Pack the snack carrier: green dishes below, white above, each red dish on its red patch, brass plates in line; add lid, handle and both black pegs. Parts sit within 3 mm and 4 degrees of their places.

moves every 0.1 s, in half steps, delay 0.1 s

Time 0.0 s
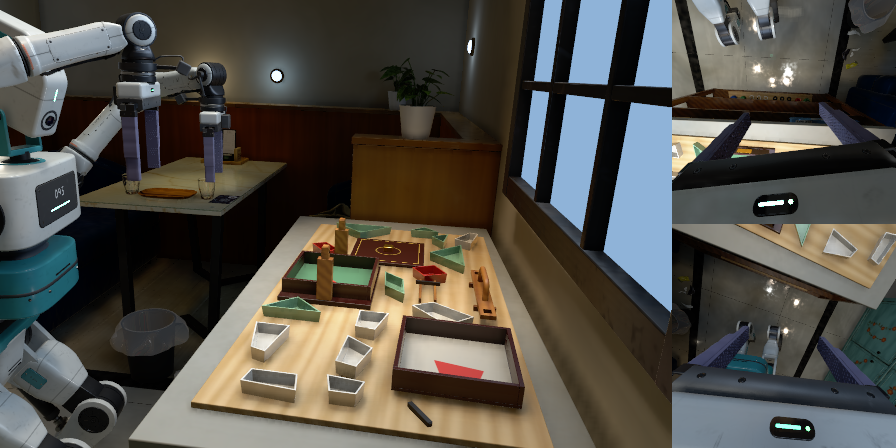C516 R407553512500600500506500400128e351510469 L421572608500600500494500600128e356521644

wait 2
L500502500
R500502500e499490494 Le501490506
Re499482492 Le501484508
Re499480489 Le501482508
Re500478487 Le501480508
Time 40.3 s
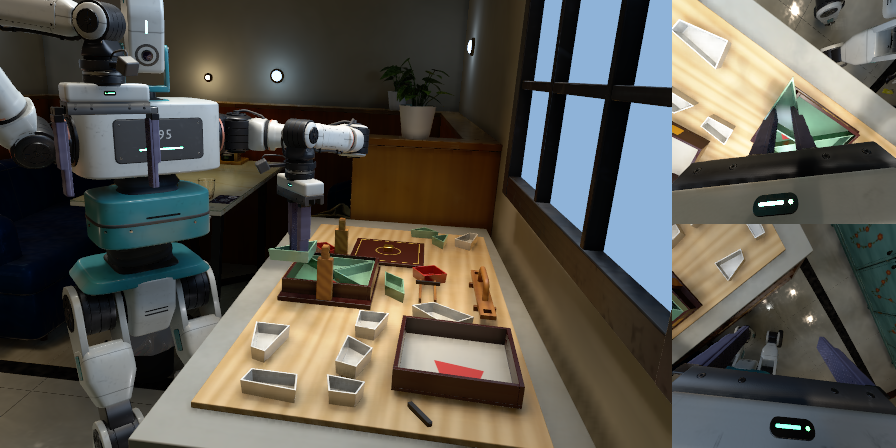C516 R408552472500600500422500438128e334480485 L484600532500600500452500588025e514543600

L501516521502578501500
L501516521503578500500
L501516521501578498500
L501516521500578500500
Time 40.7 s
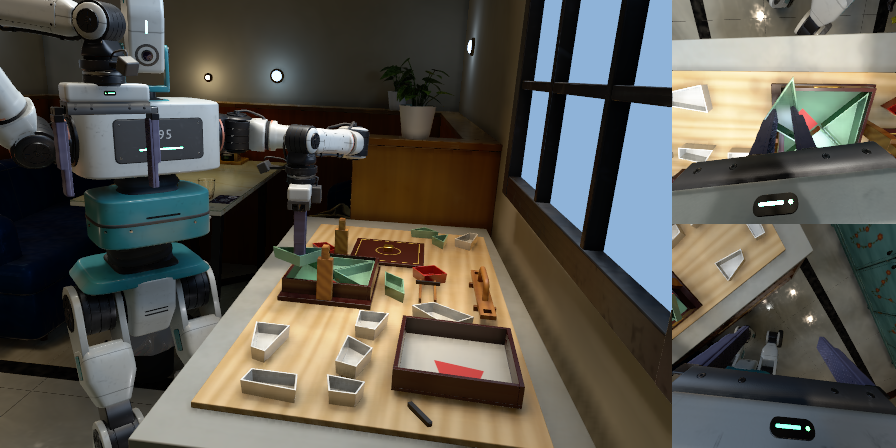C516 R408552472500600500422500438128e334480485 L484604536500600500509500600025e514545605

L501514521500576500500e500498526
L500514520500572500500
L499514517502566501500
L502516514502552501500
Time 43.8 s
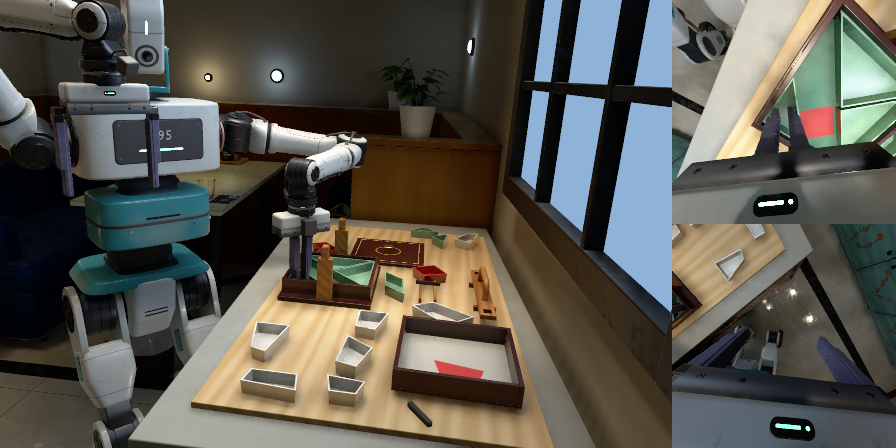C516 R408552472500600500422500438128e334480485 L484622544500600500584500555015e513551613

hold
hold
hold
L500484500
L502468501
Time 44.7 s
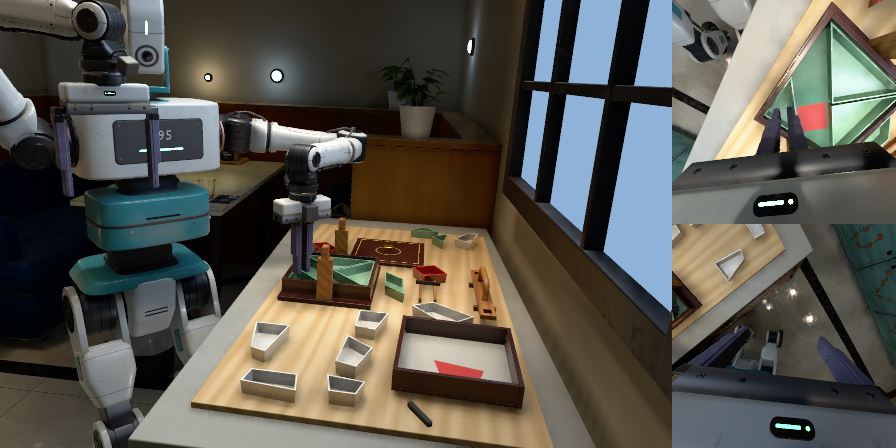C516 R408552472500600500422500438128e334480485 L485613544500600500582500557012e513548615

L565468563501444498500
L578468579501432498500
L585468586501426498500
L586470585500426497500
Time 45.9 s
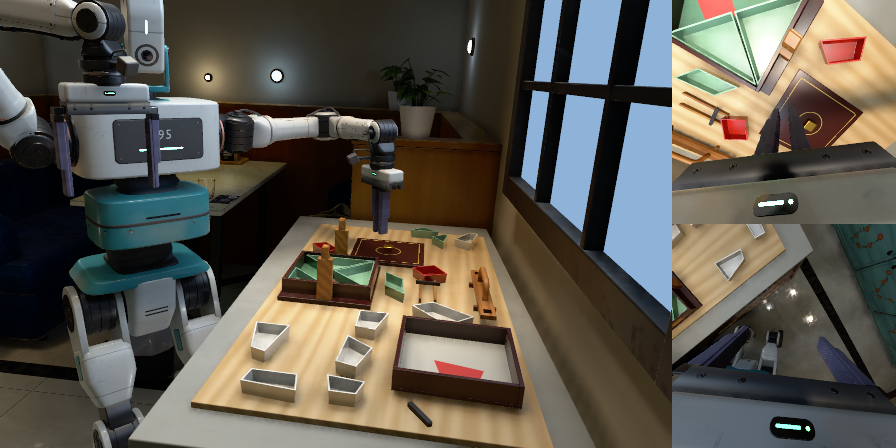C516 R408552472500600500422500438128e334480485 L537604596503600501443501582015e494540658

L588520586499424494500
L587520587499426494500
L588520586496426495500
L589520584496424495500
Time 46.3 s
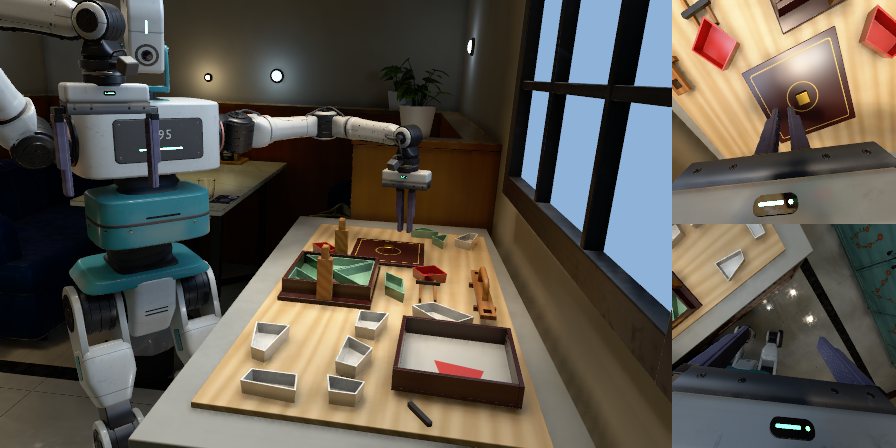C516 R408552472500600500422500438128e334480485 L557608615504600502407503537015e494539659

L587518580499426494500
L581518575499432494500
L566518562499446494500
L551518545499458494500
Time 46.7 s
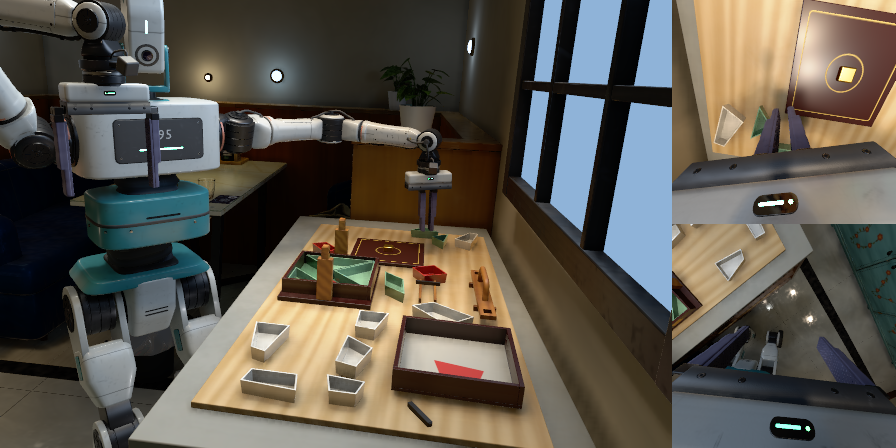C516 R408552472500600500422500438128e334480485 L575612634505600503402506481015e499541652

L535520527498474496500
L520520513500486497500
L509512505
L504504498
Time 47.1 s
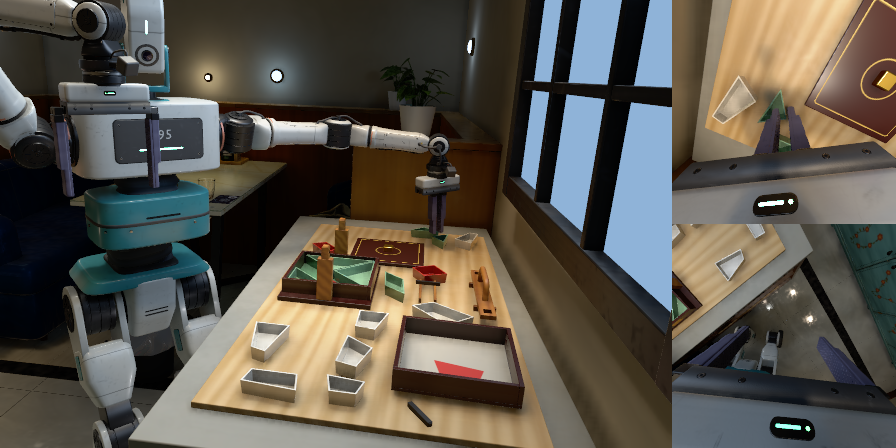C516 R408552472500600500422500438128e334480485 L583617641507600503409507459015e504544645

hold
hold
hold
hold
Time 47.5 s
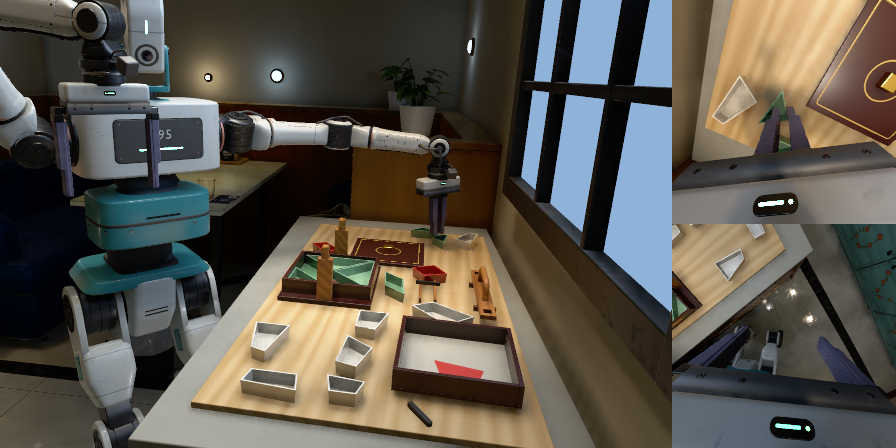C516 R408552472500600500422500438128e334480485 L584617641507600503409508459015e504544644

L498512499
L500522497500498500500
L500526497
L500526500
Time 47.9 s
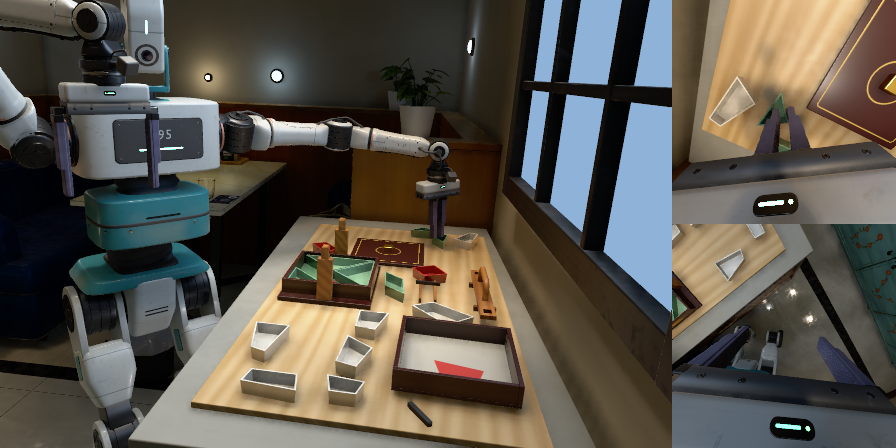C516 R408552472500600500422500438128e334480485 L584620641507600503409508458015e504545644

L500522500
L500516500500500500485
L500510497
hold
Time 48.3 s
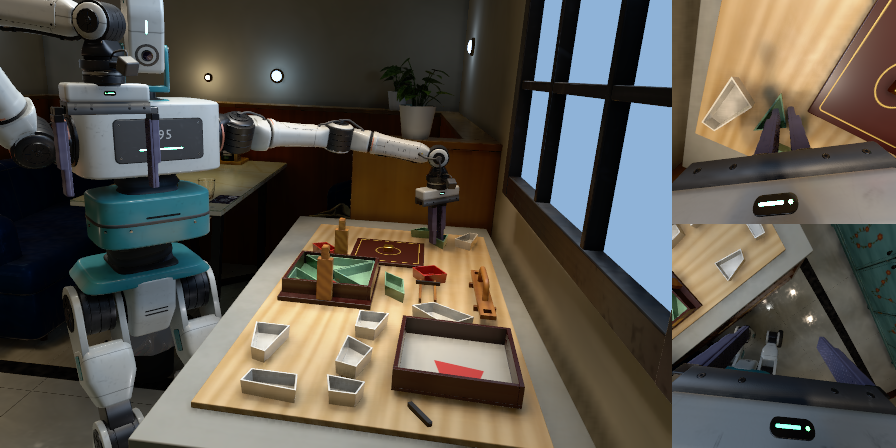C516 R408552472500600500422500438128e334480485 L583625641507600503410508458015e505546643

L500502500
hold
hold
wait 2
L500486500
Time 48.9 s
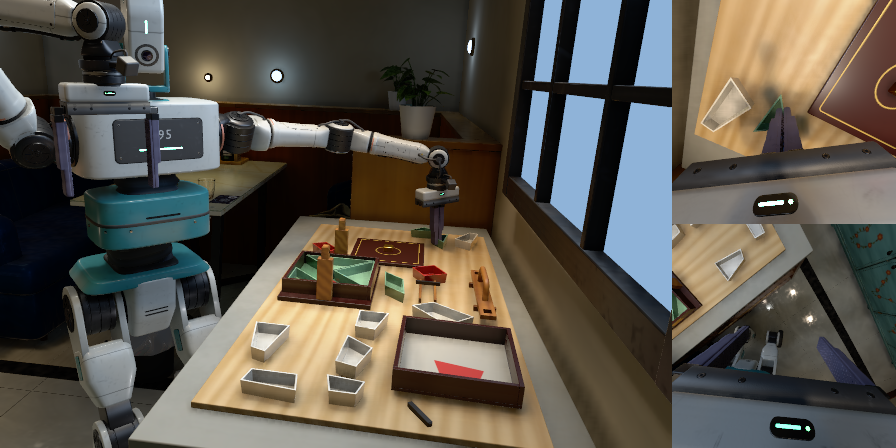C516 R408552472500600500422500438128e334480485 L583625641507600503410508458002e505546643

L498472499500502500500
L491464488500504500500
L484464478500508500500
L467474454500518500500
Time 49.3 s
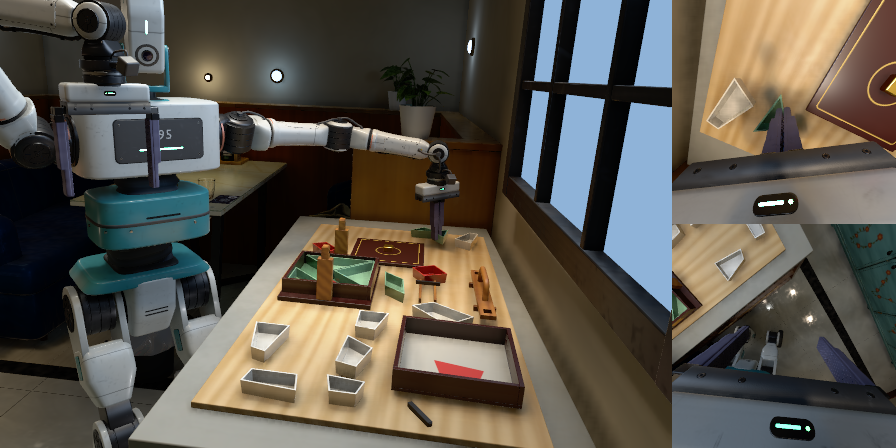C516 R408552472500600500422500438128e334480485 L583620640507600503409508460002e503545645

L450482431499528502500
L435486414500534503500
L430488405499536504500
L428488401498538503500
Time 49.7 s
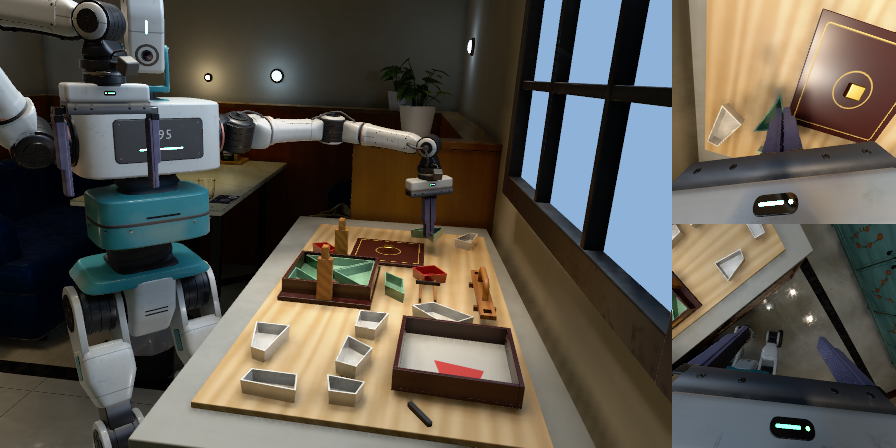C516 R408552472500600500422500438128e334480485 L573615626508600503403508478002e498541653

L428488401498538503500
L426488400500540503500
L429488399500540503500
L429488399498538503500
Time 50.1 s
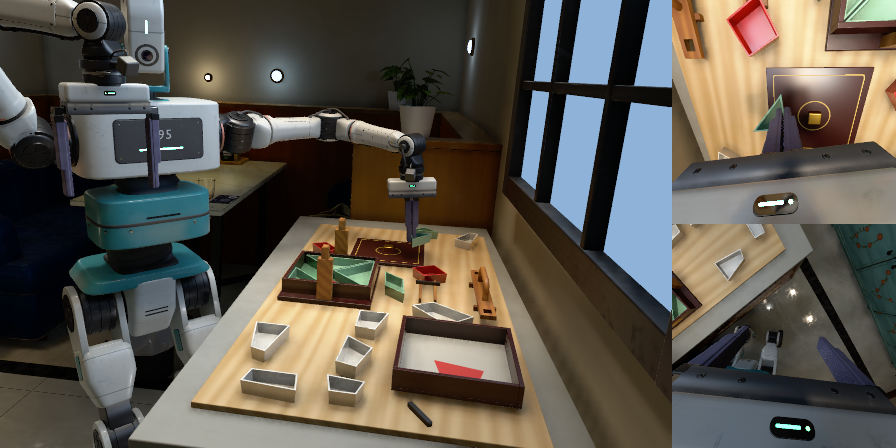C516 R408552472500600500422500438128e334480485 L557613604507600500400507507002e497540655

L428488401498538503500
L428490401499538502500
L429492399500540500500
L429494399499540502500
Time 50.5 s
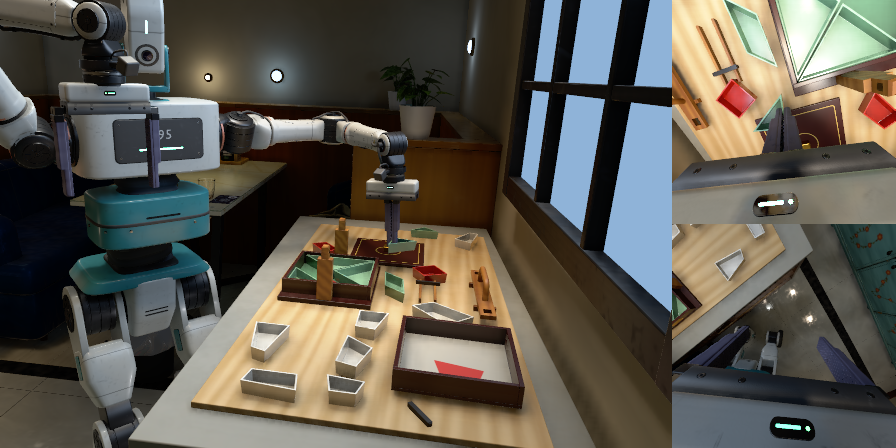C516 R408552472500600500422500438128e334480485 L541610583506600498407506536002e501542650

L428498401499538502500e531514443
L429498402498538499500e532512433
L429498402498538499500e530512429
L434498408497536500500
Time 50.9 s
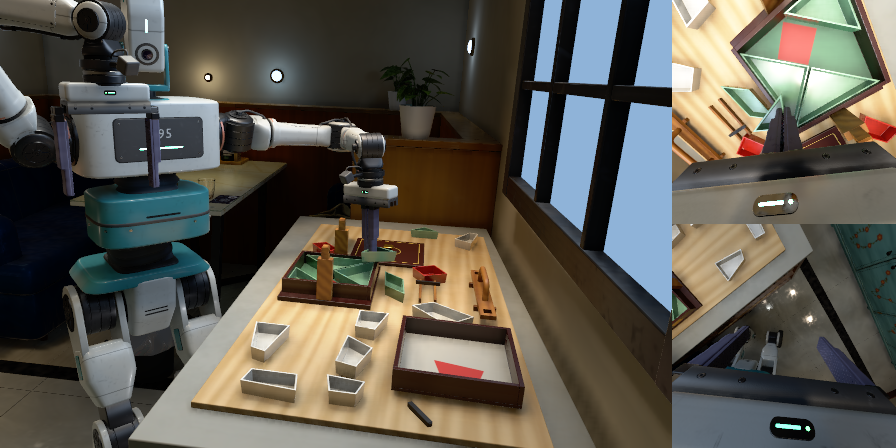C516 R408552472500600500422500438128e334479485 L525609560506600496422507562002e508546637

L441500419497532500500
L453506436498524499500
L467510454500518500500
L480516474499510502500
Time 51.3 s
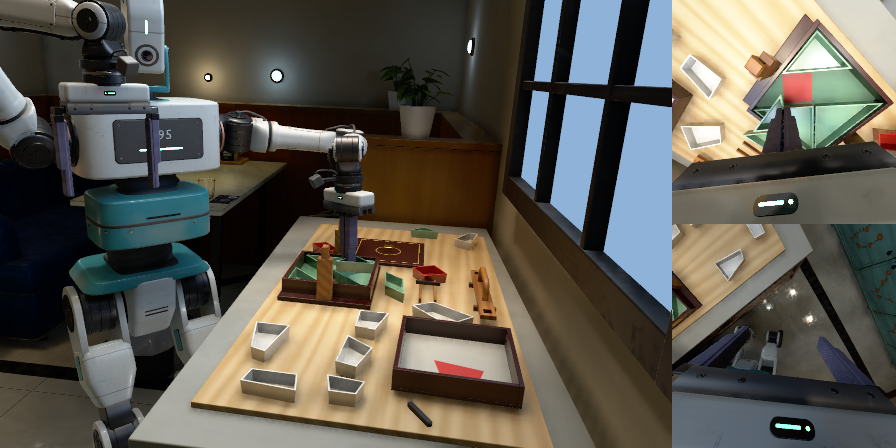C516 R408552472500600500422500438128e334480485 L512609543505600494439508579002e512549621

L490518487499504502500
L496512495500502500500
hold
hold
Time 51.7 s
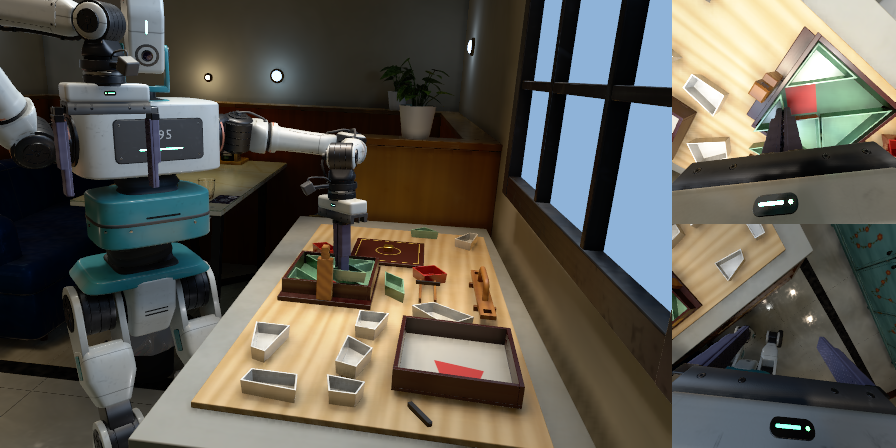C516 R408552472500600500422500438128e334480485 L509613539504600494443507582002e513550618

hold
hold
L503504500498500499500
L503508500
L501512498
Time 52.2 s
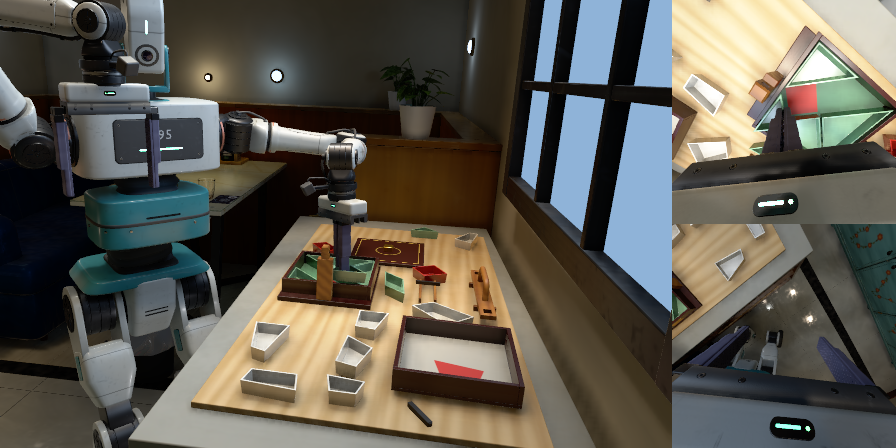C516 R408552472500600500422500438128e334480485 L509613539505600494443508582002e513550618

L500512500
L500512500
L500512500
L500514500
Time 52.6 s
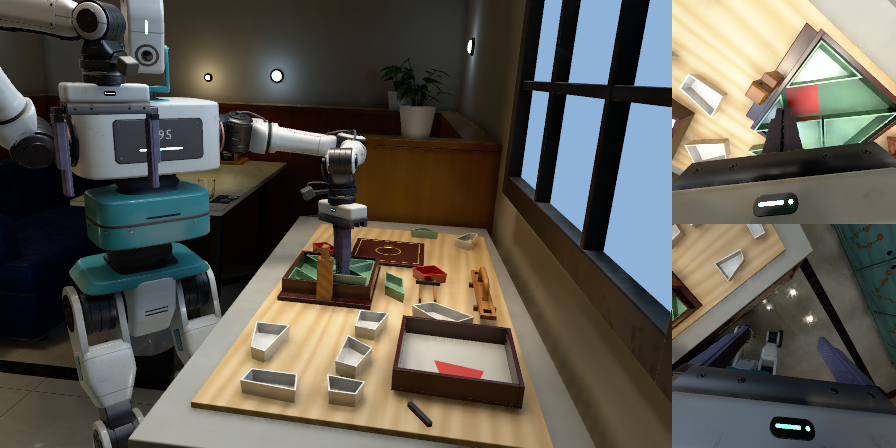C516 R408552472500600500422500438128e334480485 L509616539505600493443508582002e512551618

L500514500
L500516500
L500516500
L500516500
